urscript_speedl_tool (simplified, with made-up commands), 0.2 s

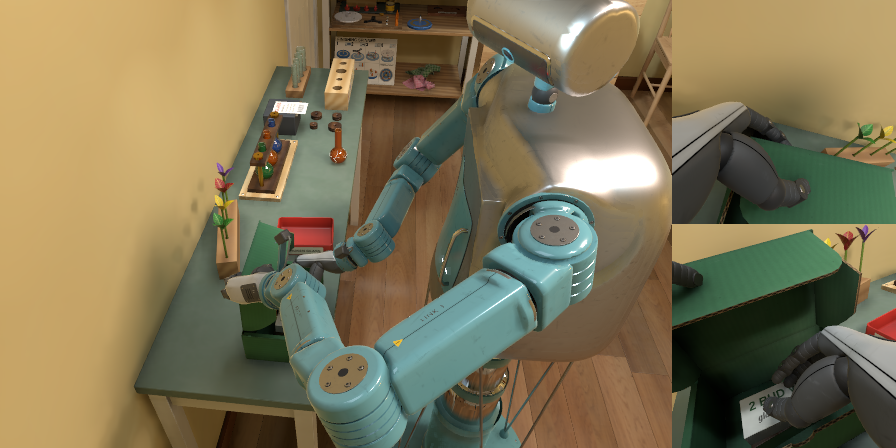R -96 875 733, -49 64 -59, -69 13 71, 22, tips 15 31 124, 21 63 125, 3 73 129. L -165 756 695, 0 55 84, 94 -29 19, 40, tips 18 -22 124, 21 -74 125, 5 -80 125. Base. Camera 962, 0 67 74, 100 0 0

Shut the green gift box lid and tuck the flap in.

right: speedl(in_tool([-0.001, -0.076, -0.164, 0.00, 0.00, 0.00]), a=5)
right: rq_move(198)
right: set_thumb([0.000, 0.000, 0.000])
right: set_index([0.000, 0.000, 0.000])
right: set_middle([0.003, -0.032, -0.009])
left: speedl(in_tool([-0.022, 0.012, 0.006, 0.19, -0.13, 0.53]), a=5)
left: rq_move(197)
left: set_thumb([-0.002, -0.025, -0.003])
left: set_index([0.000, 0.030, -0.004])
left: set_middle([0.001, 0.031, -0.002])
set_base([0.000, 0.000, 0.00])
